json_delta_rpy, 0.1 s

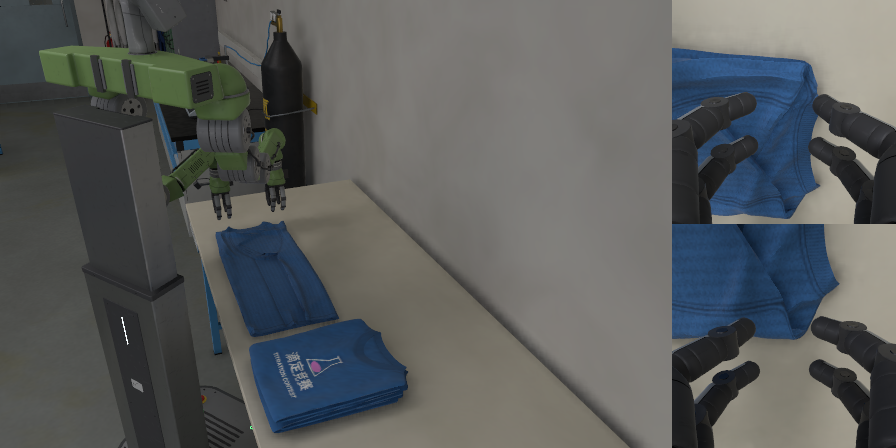R 589 64 105, 0 0 -100, 62 79 0, 39, tips 19 -28 147, 18 27 147, -18 27 147, -18 -28 147. L 430 188 106, 0 0 -100, 61 79 0, 40, tips 18 28 147, 18 -28 147, -18 -28 147, -18 28 147. Base. Camera -880 -1122 982, 75 47 -46, 53 -85 0

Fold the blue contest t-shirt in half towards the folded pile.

{"right": {"position": {"x": -0.7, "y": 0.3, "z": -9.0}}, "left": {"position": {"x": -0.8, "y": 0.8, "z": -8.0}}}
